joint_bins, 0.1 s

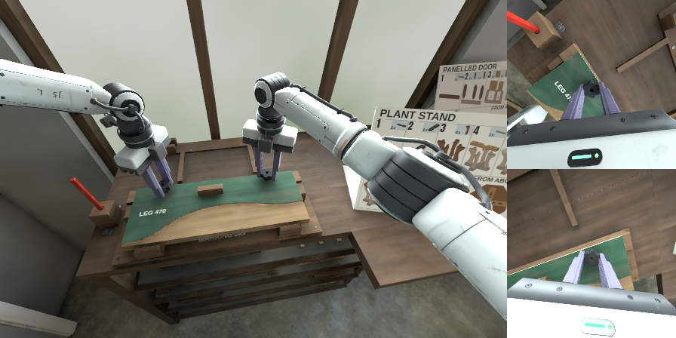R joints 76 -7 -67 41 62 -95 -123, 576 10 88, 0 0 -100, -22 -97 0, 35. L joints -62 141 36 91 -66 57 114, 498 299 87, 0 0 -100, 98 -17 0, 35. Torso joints 375. Base. Head 6 46. Camera 150 8 546, 69 7 -72, 10 -100 0

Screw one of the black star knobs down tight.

127 128 130 129 126 127 149 1 128 128 128 128 128 128 128 0 128 128 128 128 128 128
